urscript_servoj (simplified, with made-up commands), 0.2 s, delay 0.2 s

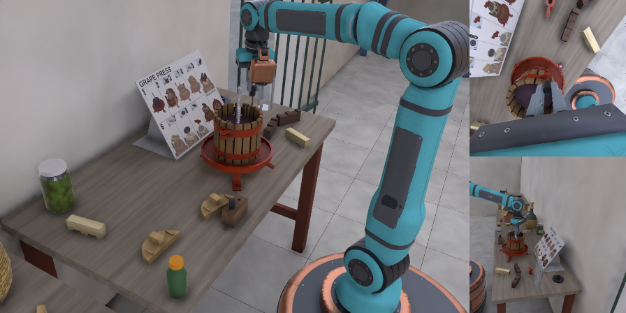R joints 3 -4 105 0 80 -153, 609 -28 254, 0 0 -100, -50 -87 0, 16. Camera -298 899 837, 61 -58 -55, -67 -74 4
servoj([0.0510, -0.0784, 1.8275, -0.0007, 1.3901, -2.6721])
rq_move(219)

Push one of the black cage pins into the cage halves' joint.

servoj([0.0511, -0.0705, 1.8798, -0.0005, 1.3299, -2.6722])
rq_move(255)
